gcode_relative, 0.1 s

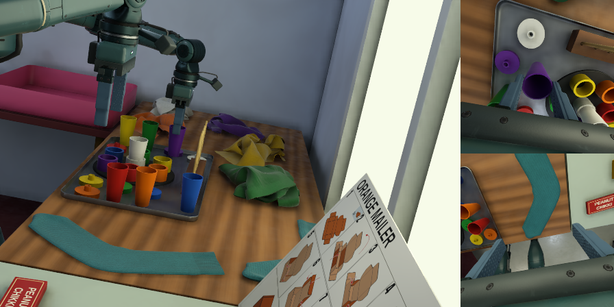R 407 -229 1033, 0 0 -100, 0 -100 0, 110. L 483 354 879, 0 -1 -100, 1 -100 1, 44. Base. Camera 610 -1282 1292, 2 96 -27, 98 3 18

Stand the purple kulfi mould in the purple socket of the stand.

T2 G91 G1 X-8.3 Y-10.6 Z16.4 A0.0 B0.0 C0.0 S41.8
